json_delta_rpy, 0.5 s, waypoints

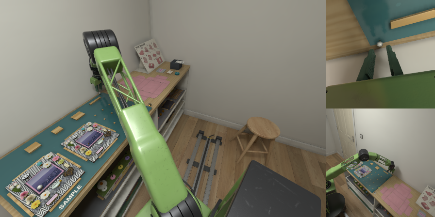R 1070 -253 54, 26 8 -96, -30 95 0, 30. Base. Camera -2 131 671, 52 -58 -63, -74 -67 0

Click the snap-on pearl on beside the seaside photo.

{"arm": {"position": {"x": 12.5, "y": 4.2, "z": -38.4}, "rotation": {"roll": -0.2, "pitch": -0.2, "yaw": 2.5}}, "base": {"forward": 0.0, "left": 0.1, "turn_left": 0.0}}
